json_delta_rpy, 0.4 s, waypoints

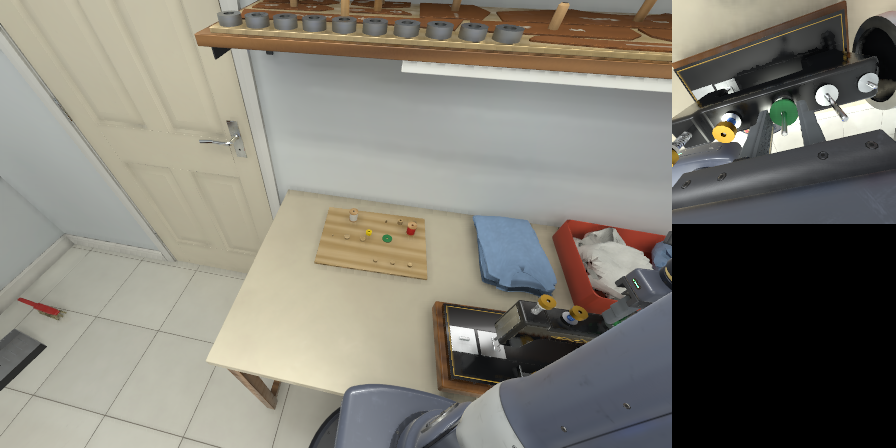R 330 -306 271, 0 0 -100, 4 -100 0, 33. Base. Camera 18 168 766, 65 13 -74, 20 -98 0

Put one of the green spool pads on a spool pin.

{"arm": {"position": {"x": 0.1, "y": -0.1, "z": -15.3}, "grip": 0.24}}
